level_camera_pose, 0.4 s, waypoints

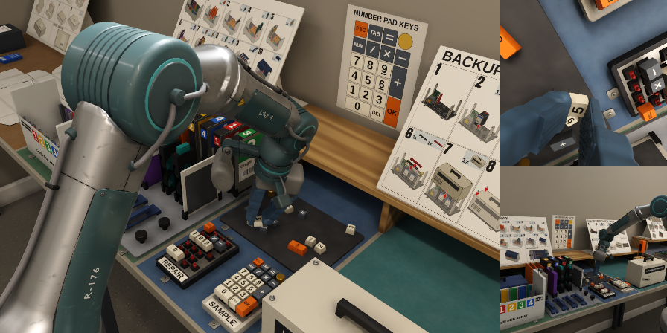R 9 634 744, -23 96 16, -97 -23 -2, 14. Base. Camera 699, 0 57 82, 100 0 0
R502659436477596516403477498014 B500500500

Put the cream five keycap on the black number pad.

R476659427470595499420474445009
